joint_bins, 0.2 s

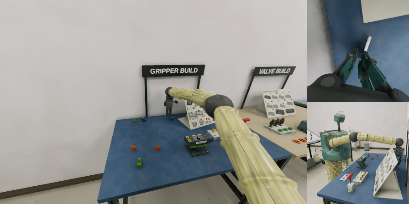R joints 108 14 50 44 -52 -80 -63, 1021 -181 55, -1 0 -100, -99 12 1, 13. Torso joints 524. Base. Camera 144 -4 559, 92 -3 -39, -3 -100 0

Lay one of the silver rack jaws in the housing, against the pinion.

135 126 131 122 129 116 126 0 128 128 128 128
